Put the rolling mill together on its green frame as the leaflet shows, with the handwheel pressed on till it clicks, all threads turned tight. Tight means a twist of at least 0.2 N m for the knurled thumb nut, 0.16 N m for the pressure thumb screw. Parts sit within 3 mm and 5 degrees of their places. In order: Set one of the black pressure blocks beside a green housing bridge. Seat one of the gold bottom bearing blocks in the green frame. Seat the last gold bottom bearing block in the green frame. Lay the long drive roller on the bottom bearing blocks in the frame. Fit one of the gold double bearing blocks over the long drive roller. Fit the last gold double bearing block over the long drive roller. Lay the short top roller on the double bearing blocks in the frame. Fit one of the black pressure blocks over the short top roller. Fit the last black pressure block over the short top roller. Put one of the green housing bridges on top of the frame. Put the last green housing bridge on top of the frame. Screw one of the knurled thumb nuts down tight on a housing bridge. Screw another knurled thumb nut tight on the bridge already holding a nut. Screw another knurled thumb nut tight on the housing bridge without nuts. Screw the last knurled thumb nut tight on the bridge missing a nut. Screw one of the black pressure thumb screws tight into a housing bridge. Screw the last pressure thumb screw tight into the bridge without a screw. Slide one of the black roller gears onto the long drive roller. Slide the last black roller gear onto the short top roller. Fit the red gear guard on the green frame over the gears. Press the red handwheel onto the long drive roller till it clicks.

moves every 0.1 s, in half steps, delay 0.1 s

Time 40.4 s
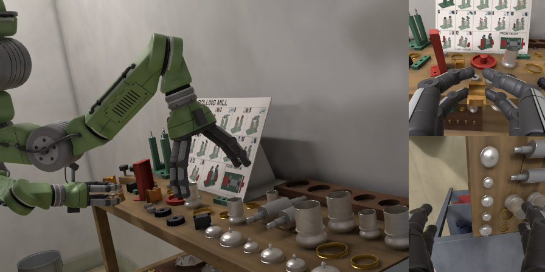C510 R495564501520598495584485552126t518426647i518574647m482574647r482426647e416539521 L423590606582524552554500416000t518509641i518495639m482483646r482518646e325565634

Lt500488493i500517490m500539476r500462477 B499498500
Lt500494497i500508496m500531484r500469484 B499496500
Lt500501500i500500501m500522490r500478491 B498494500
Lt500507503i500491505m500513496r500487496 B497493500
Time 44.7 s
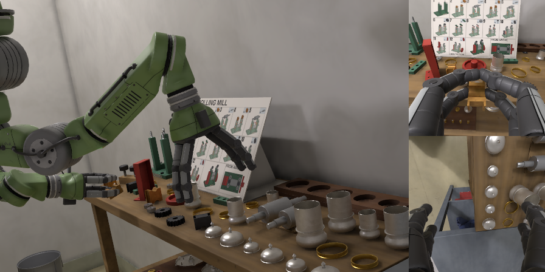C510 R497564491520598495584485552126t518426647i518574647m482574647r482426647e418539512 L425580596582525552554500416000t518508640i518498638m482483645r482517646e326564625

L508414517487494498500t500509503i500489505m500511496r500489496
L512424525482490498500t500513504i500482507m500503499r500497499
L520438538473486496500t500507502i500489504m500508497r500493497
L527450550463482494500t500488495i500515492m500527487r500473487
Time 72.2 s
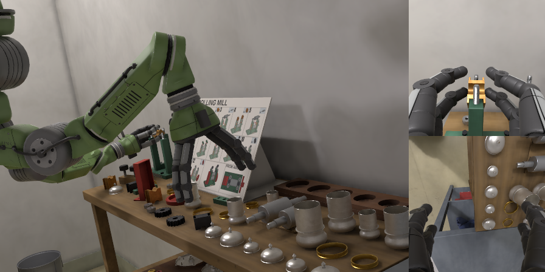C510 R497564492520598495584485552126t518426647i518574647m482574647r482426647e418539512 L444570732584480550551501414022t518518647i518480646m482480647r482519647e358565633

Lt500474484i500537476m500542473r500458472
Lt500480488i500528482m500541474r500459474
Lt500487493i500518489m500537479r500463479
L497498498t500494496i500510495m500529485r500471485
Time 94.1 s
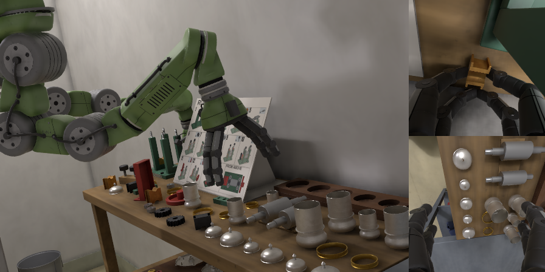C510 R511564512520598495584485552126t518426647i518574647m482574647r482426647e432539532 L483605724515597518432497573020t519518646i518482645m482496645r482505645e413531666

L497476498t500472485i500540476m500537472r500463472
L497462498t500471485i500541476m500537471r500462472
L497452498t500470484i500541475m500538470r500462471
L498450499t500468481i500545470m500541465r500458465
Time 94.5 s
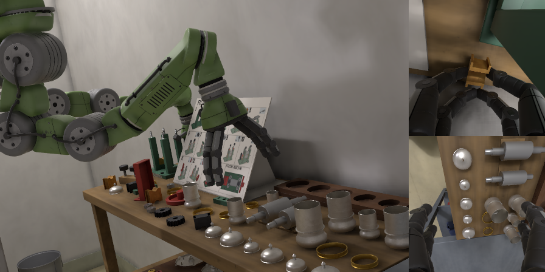C510 R511564512520598495584486552126t518426647i518574647m482574647r482426647e432539532 L483599724515597518432497573020t519517645i518482645m482496645r482505645e413531665

L498458499t500467481
L498474499m500542464
Li500546469
hold
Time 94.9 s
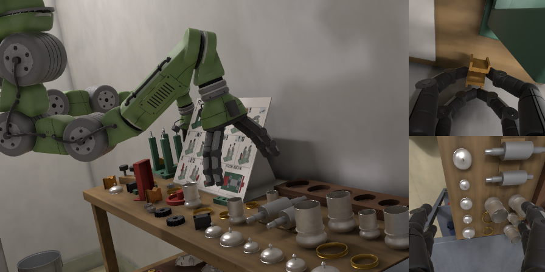C510 R511564512520598495584485552126t518426647i518574647m482574647r482426647e432539532 L483592724515597518432497573019t519517645i518482645m482496645r482505645e413528665

hold
L484482513
L473464530500502500500
L461448546
L452438557502504501500
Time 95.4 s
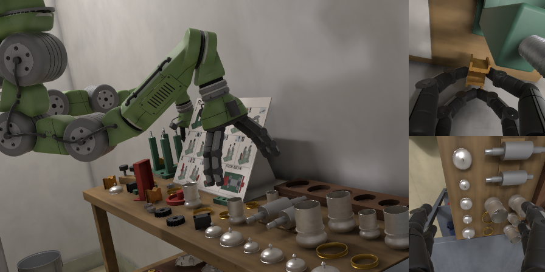C510 R511564512520598495584485552126t518426647i518574647m482574647r482426647e432539532 L481589727515597518432497573019t519517645i518482645m482496645r482505645e411527667

L447432563
L446430565
L447428563
L446426562500498500500
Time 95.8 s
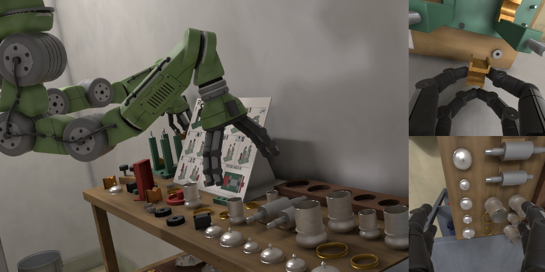C510 R511564512520598495584485552126t518426647i518574647m482574647r482426647e432539532 L470575740515597519434496575019t519517645i518482645m482496645r482505645e407521674

L442428557497490501500
L440428553496480499500
L443434541493468500500e485452533
L446442529488458499500e488460528
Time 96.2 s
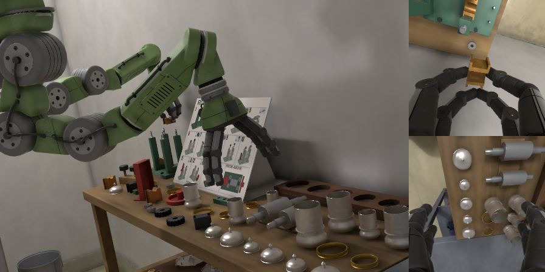C510 R511564512520598495584485552126t518426647i518574647m482574647r482426647e432539532 L459560753514597518428497570019t519517645i518482645m482496645r482505645e403510682

L453452516488452499500e491468523
L457460510490450500500e492474519
L458464505490450500500e492476516
L458466505490450500500e492476516
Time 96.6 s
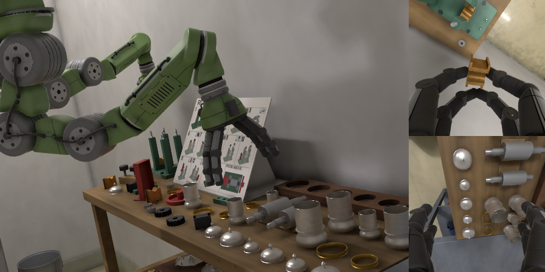C510 R511564512520598495584485552126t518426647i518574647m482574647r482426647e432539532 L448550758509599514409502542019t519517645i518482645m482496645r482505645e400504686

L458468505490448500500e493476517
L456472504490448500500e492478516
L456472504492450502500i501546469e490476515
L453474505493450503500i501546469e488476514
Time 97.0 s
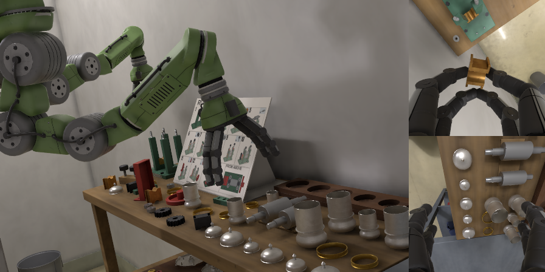C510 R511564512520598495584485552126t518426647i518574647m482574647r482426647e432538532 L440543760504599509400504504019t519517645i518482645m482496645r482505645e398500690

Re502502501 L453476505493448503500i501546469e487476513
Re503504499 L452480503493448503500i501546469e485478514
Re503504499 L452482503492450504500i502546469e485478514
Re503504499 L452482503493450503500i502546469e485482514
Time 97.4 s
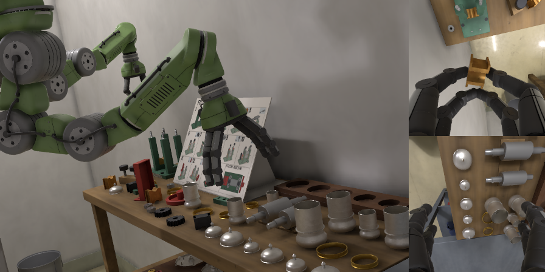C510 R511564512520598495584485552126t518426647i518574647m482574647r482426647e432539532 L430539761500600505406502466019t519517645i518482645m482496645r482505645e394495692

L452484503495448504500i502546469e484490513
Re503502499 L452486503495448504500i502546469e484486513
Re503502499 L449486504495450507500i502546469e482484512
Re503504499 L447490503495450507500t499468482i502546469e483484510
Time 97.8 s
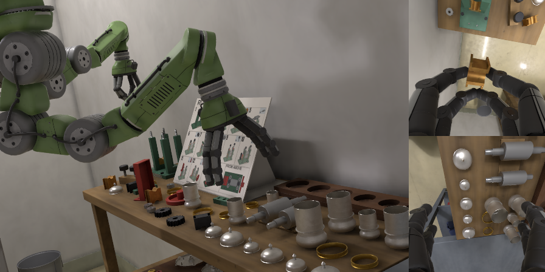C510 R511564512520598495584485552126t518426647i518574647m482574647r482426647e433539532 L420536763496600500425497434019t519517645i518482645m482496645r482505645e390492695

L450492502497448505500i502546469e482488509
Re503502499 L450492502498448506500i502546469e482488509
Re503504499 L447494503497450508500i502546469e482490509
Re503504499 L447496503499450509500i502546469e480490511
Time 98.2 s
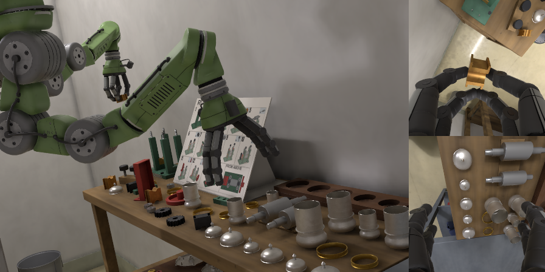C510 R511564512520598495584485552126t518426647i518574647m482574647r482426647e433540532 L409535764492600495456492411019t518517645i518482645m482496645r482505645e386490697

L446498502499450509500i502546469e479494510
Re503502499 L446500502500450507500i502546469e477494509
L446502502502450508500i502546469e477494509
Re503502499 L446502502500450510500i502546469e479496510
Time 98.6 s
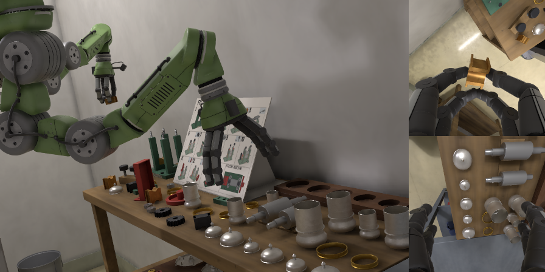C510 R511564512520598495584485552126t518426647i518574647m482574647r482426647e433540532 L397535765489599491493490401019t518517645i518482645m482496645r482505645e381488699

Re503504499 L444504501500448510500i502546469e479496510
L446506502502450511500i502546469e479498510
L443508502502450511500i502546469e479504510
Re502502501 L443508502502450511500i502546469e476502510
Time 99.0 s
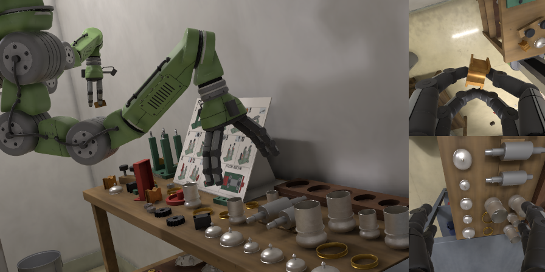C510 R511564512520598495584485552126t518426647i518574647m482574647r482426647e433541531 L385537766486598486531491405019t518517645i518482645m482496645r482505645e376488701

L441510501504450512500i502546469e477506509
L442512499504452512500i502546469e477508509
L442514499505452513500i502546469e477506509
L442516499505452513500i502546469e477506509
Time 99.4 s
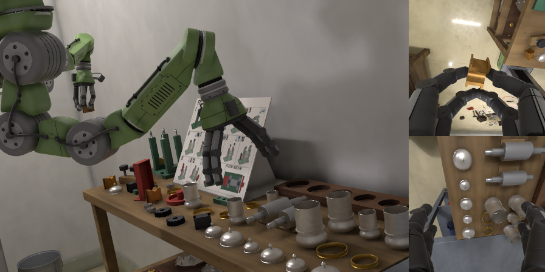C510 R511564512520598495584485552126t518426647i518574647m482574647r482426647e434541531 L373540767483597482564497423019t518517645i518482645m482496645r482505645e370489703

L448524491504454512500i502546469e479522503
L453532480504460512500i502546469e481536492
Re503500499 L472542464504474508500i502546469e488552472
L490550447502488504500i502546469
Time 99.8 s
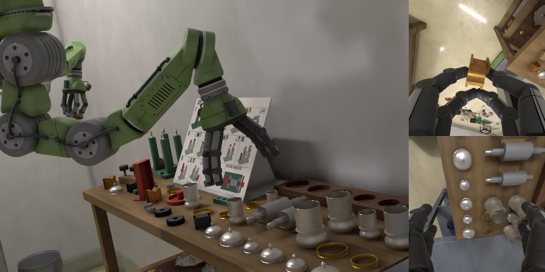C510 R511564512520598495584486552126t518426647i518574647m482574647r482426647e434541531 L361546766481596479586506449019t518517645i518482645m482496645r482505645e365493703

Re492482502 L511558430500502500500i502546469e503576439
L525560420498514496500i502546469
L531564415497520493500i502546469
L536564415496524492500i502546469
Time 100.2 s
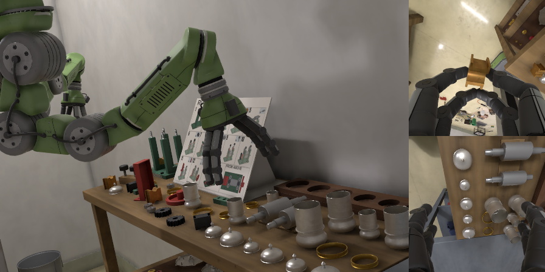C510 R511564512520598494584486552126t518426647i518574647m482574647r482426647e433539532 L362558753481596480587507450019t518517645i518482645m482496645r482505645e365508690

L538562419496524492500i502546469
L538564419496524492500i502546469
L535564420496524492500i502546469
L535560424497524493500i502546469
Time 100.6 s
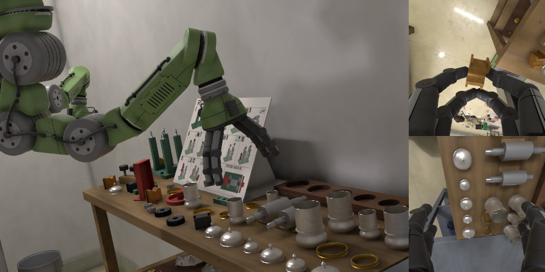C510 R511564512520598494584486552126t518426647i518574647m482574647r482426647e433539532 L370572736483597482577502437019t518517645i518482645m482496645r482505645e367522672

L529548435496520495500i502546469
L521536451496514495500i502546469
L512518475498508496500i502546469
L504506491i502546469
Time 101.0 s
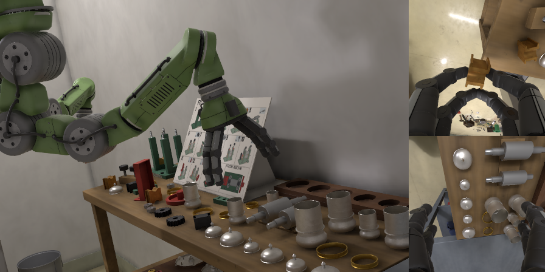C510 R511564512520598495584485552126t518426647i518574647m482574647r482426647e433539532 L376583723484597483568499426019t518517645i518482645m482496645r482505645e367532659

Li502546469
Li502546469
Li502546469
Li502546469 B500494500
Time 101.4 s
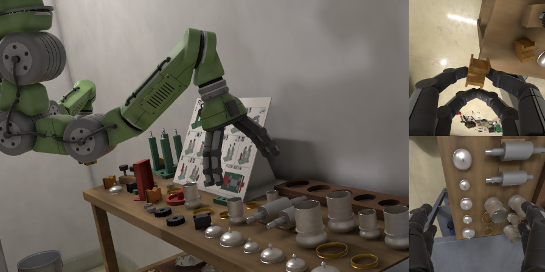C510 R511564512520598495584486552126t518426647i518574647m482574647r482426647e433539532 L377584722484597483567498425019t518517645i518482645m482496645r482505645e367532658

Li502546469 B500484500
Li502546469 B500473500
Li502546469 B500462500
Li502546469 B499453500
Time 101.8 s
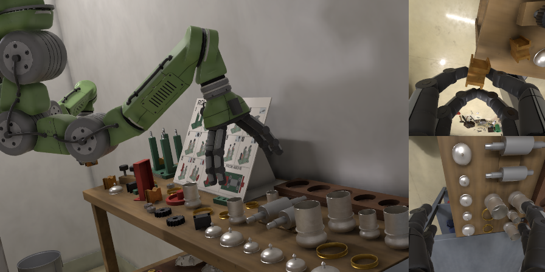C510 R513563508520598494584485552126t518426647i518574647m482574647r482426647e436539526 L379584717485597482567497426019t518517645i518482645m482496645r482505645e370532653

Li502546469 B499446500
Li502546469 B499441499
Li502546469 B500438500
Li502546469 B499438500
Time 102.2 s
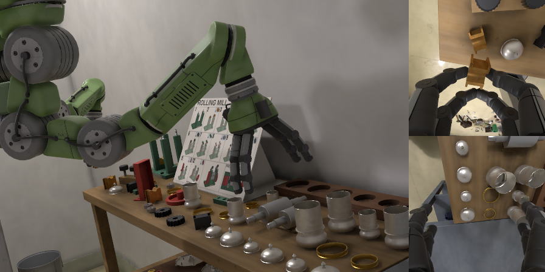C510 R525564487520598495584485552126t518426647i518574647m482574647r482426647e447539507 L391583697484597483566498425019t518517645i518482645m482496645r482505645e381532633

Li502546468 B499441500
Li502546468 B499444499
Li502546469 B500450500
L496500502i502546469 B500457500
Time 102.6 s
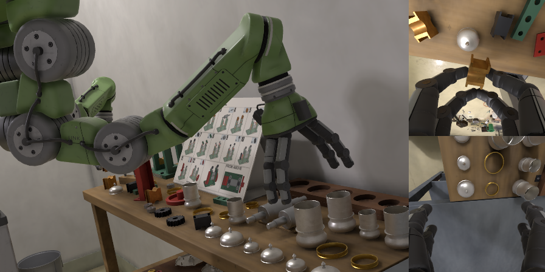C510 R539564464520598495584485552126t518426647i518574647m482574647r482426647e460539485 L405583674484597483566498425019t518517645i518482645m482496645r482505645e394532611

Li502546468 B500467500
Li502546468 B499478500
Li502546468 B500489500
Li502546468
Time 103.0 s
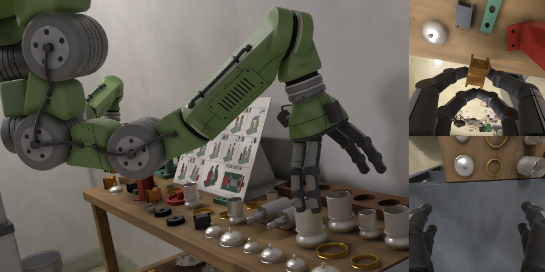C510 R547564451520598495584486552126t518426647i518574647m482574647r482426647e467539472 L412583661484597483566498425019t518517645i518482645m482496645r482505645e402532599

Li502546468
Li502546468
Li502546468
Li501546468
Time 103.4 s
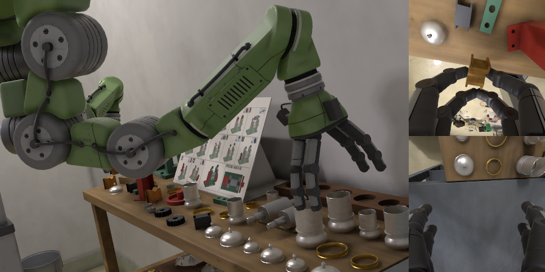C510 R546564452520598494584486552126t518426647i518574647m482574647r482426647e468539471 L412584662484597483567498425019t518517645i518482645m482496645r482505645e402532598

Li501546468
Li501546468
Li501546468
Li501546468
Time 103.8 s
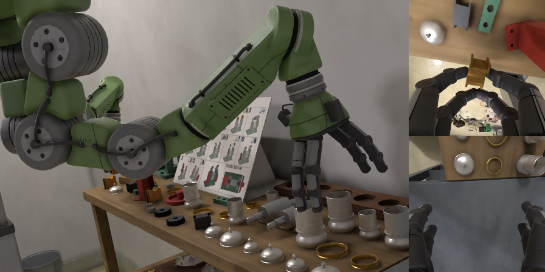C510 R546564451520598495584485552126t518426647i518574647m482574647r482426647e468539471 L412583661484597483566498425019t518517645i518482645m482496645r482505645e402532598

Li501546468
L498512499i501546468
L497532498i501546468
L497546498i501546468
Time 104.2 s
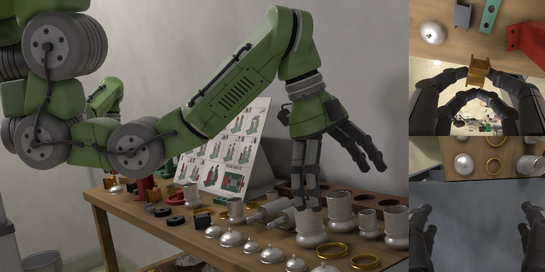C510 R546564451520598495584485552126t518426647i518574647m482574647r482426647e468539471 L412585661484597483566498425019t518517645i518482645m482496645r482505645e402533598

L497552498i501546468e499524497
L498552499i501546468e499522497
L498550499i501546468
L498542499i501546468
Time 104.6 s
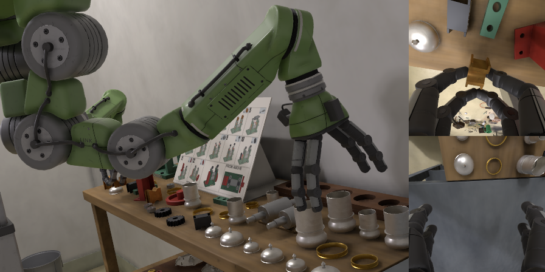C510 R546564451520598495584485552126t518426647i518574647m482574647r482426647e468539471 L412596661484597482567497425019t518517645i518482645m482496645r482505645e402538598

L498530499i501546468
L499522497i501546468
L498516499i501546468
L498510499i501546468
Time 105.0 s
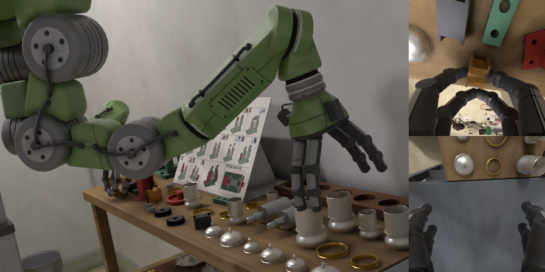C510 R546564451520598495584485552126t518426647i518574647m482574647r482426647e468539471 L412604661484597483567498425019t518517645i518482645m482496645r482505645e402542597

Li501546468
Li501546468
Li501546468
L499502497t500471485i501543473m500539469r500461470
Lt500486495i501522491m500520489r500480489
Lt500501500i500501500m500501500r500499500
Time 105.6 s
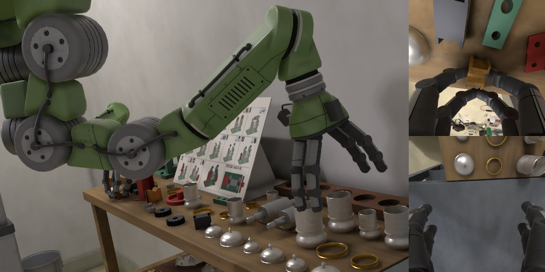C510 R546564451520598495584485552126t518426647i518574647m482574647r482426647e468539471 L412605661484597483567498425019t518517645i518482645m482496645r482505645e402543597

Lt500501500i500499500m500499500r500501500
Lt500501500i500499500m500499500r500501500
Lt500502500i500499500m500499499r500501499
L498500499t500503500i500497500m500497499r500503499
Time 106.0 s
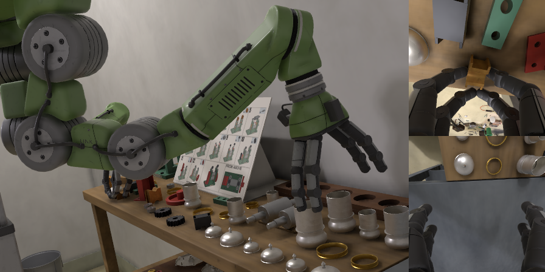C510 R546564451520598495584485552126t518426647i518574647m482574647r482426647e468539471 L412605661484597483567498425024t518520646i518479646m482493646r482507646e402543597

L498486499t500510500i500491500m500487500r500514500
L498466499t500502500i500495501m500489501r500511501
L498454499497502493500t500505500i500493501m500486501r500513501
L498454499497504483500t500502501i500497501m500490501r500509501
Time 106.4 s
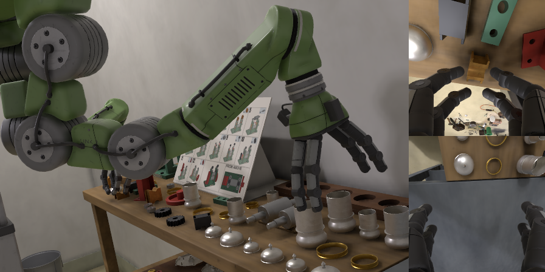C510 R546564451520598495584486552126t518426647i518574647m482574647r482426647e468539471 L412601661485597483566497425036t518526646i518473646m482483646r482518646e402542597

L497466501496508466500t500502500i500499500
Re500498500 L496482502494514448500t500499500i500503500e468496507
L495492504499516434500t500498500i500503500
L494494505508516421500
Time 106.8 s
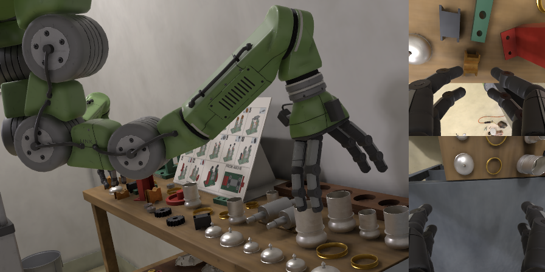C510 R546564451520598495584485552126t518426647i518574647m482574647r482426647e468539471 L413595661512597480556477421039t518527646i518473646m482475647r482525647e398538597

L494496501520510417500
L496496499534504419500
L498496499545494424500
L499498497552484431500
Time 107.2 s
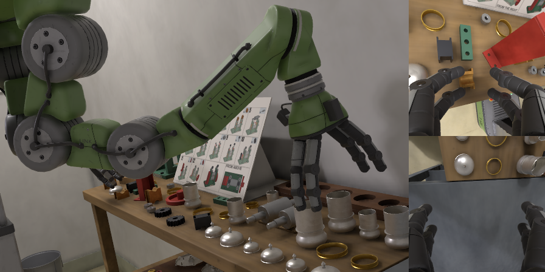C510 R546564451520598495584485552126t518426647i518574647m482574647r482426647e468539471 L413593663564577494533466412036t518526646i518474647m482474647r482525647e388543592

L502500497559474441500
L503500495561466452500
L503500495554466464500
L502500497542470473500
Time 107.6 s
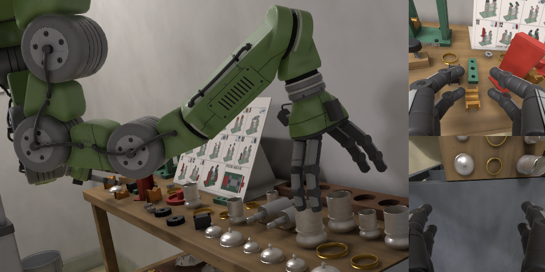C510 R546564451520598495584485552126t518426647i518574647m482574647r482426647e468539471 L414592663585540534541491409036t518526646i518474647m482474647r482526647e389555574

L503502499527480482500
hold
hold
hold
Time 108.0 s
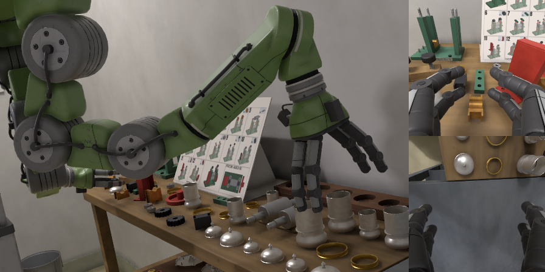C510 R546564451520598495584485552126t518426647i518574647m482574647r482426647e468539471 L415591664584524549551500414036t518526646i518474647m482474647r482526647e392559564

L498500499
hold
L498504499
L500520500
L500536500
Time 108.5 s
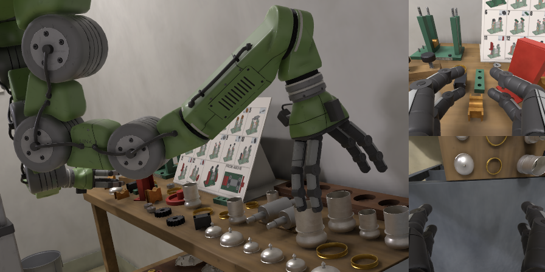C510 R546564451520598495584485552126t518426647i518574647m482574647r482426647e468539471 L415592664584524549551500414036t518526646i518474647m482474647r482526647e392559564

L500542500
L499538502
L498530499
L498520499
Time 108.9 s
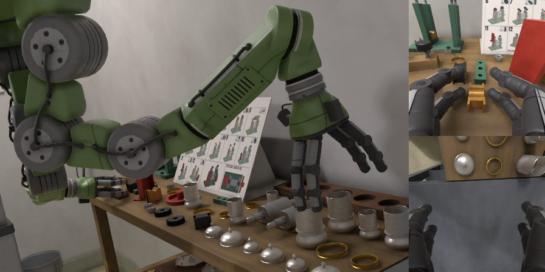C510 R546564451520598495584485552126t518426647i518574647m482574647r482426647e468539471 L415601664584524549551500414036t518526646i518474647m482474647r482526647e391561566

L498510499
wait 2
Li500501500m500501500r500499500
Lt500494500i500507500m500507500r500493500
Lt500489500i500512500m500512500r500489500
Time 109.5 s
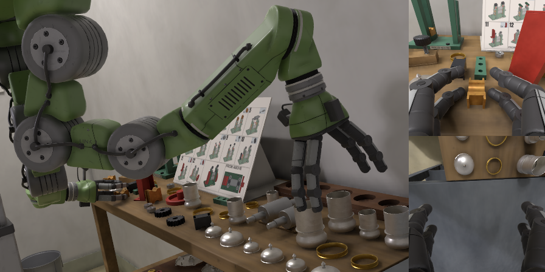C510 R546564451520598495584485552126t518426647i518574647m482574647r482426647e468539471 L415603664584524549551500414036t518526646i518474647m482474647r482525647e391562566

Lt500496500i500502500m500502500r500498500
Lt500491497i500514495m500515495r500486495
Lt500482491i500528485m500531484r500470485
Lt500471484i500541474m500544472r500457473
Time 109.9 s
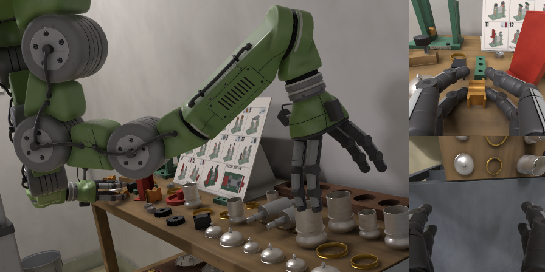C510 R546564451520598495584485552126t518426647i518574647m482574647r482426647e468539471 L415603664584524549551500414018t518517646i518483646m482481647r482519646e391562566

Lt500477486i500532478m500545469r500455470
Lt500486492i500519488m500539477r500461477
Lt500492495i500510494m500531484r500469484
Lt500499498i500502499m500522490r500478490
Lt500505501i500493503m500513495r500487495
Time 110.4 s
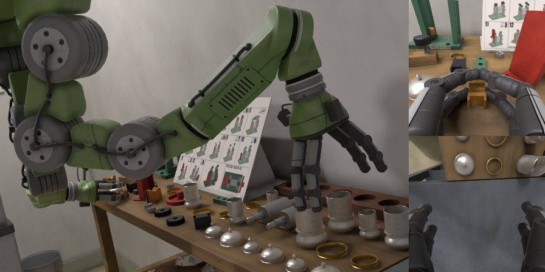C510 R546564451520598495584485552126t518426647i518574647m482574647r482426647e468539471 L415603664584524549551500414000t518509642i518498639m482483646r482518646e391562566

Lt500511504i500484506m500503499r500497499
hold
Lt500494497i500507496m500521491r500478491
Lt500476488i500531481m500538478r500461478
